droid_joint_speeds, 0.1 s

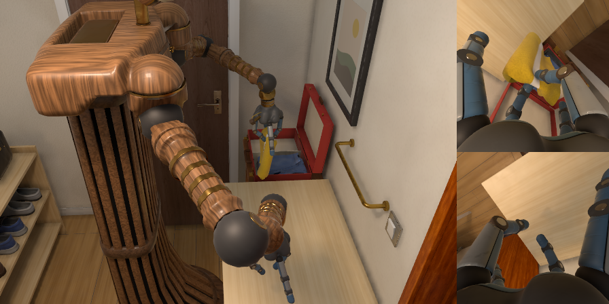R joints 69 89 -135 132 54 -60 55, 401 -325 239, 0 0 -100, 94 33 0, 30, tips 0 -25 179, 144 0 159, 0 25 178, -145 0 159. L joints 80 75 -110 131 61 -82 54, 489 340 324, 8 -1 -100, -100 2 -8, 8, tips 0 20 176, 116 0 177, -1 -8 176, -116 0 177. Torso joints 574. Base. Camera 223 -1177 1341, 4 81 -58, 100 -6 -1

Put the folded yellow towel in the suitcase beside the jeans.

[0.00, 0.02, 0.02, 0.02, 0.03, 0.00, 0.00, 0.84, 0.000, 0.000, 0.000, 0.000, 0.000, 0.000, 0.000, 0.000, 0.000, 0.000, 0.000, 0.000, 0.25, 0.14, 0.06, -0.20, 0.19, 0.16, -0.45, 1.00, 0.000, 0.000, 0.000, 0.000, 0.000, 0.000, 0.000, 0.000, 0.000, 0.000, 0.000, 0.000, -0.014, 0.000, 0.000, 0.00]
